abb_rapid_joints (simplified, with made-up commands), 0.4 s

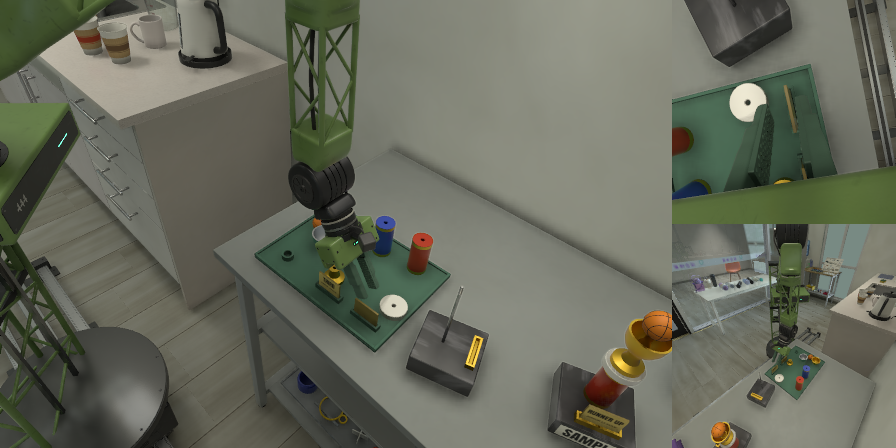R joints 7 55 124 -137 32 -1, 786 -176 93, 36 -41 -84, -75 -66 0, 23. Torso joints 816. Base. Camera 643 -708 766, 10 73 -67, 99 -10 4
MoveAbsJ [6.9,54.9,124.4,-137.3,32.5,-1.3], v10, fine, tool0;
g_MoveTo 23.2;
Set_torso [815.6];
Set_base [0.0,0.0,0.0];

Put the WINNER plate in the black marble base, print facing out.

MoveAbsJ [7.3,58.3,123.1,-139.9,34.1,1.3], v100, fine, tool0;
Set_base [0.2,-0.1,0.0];
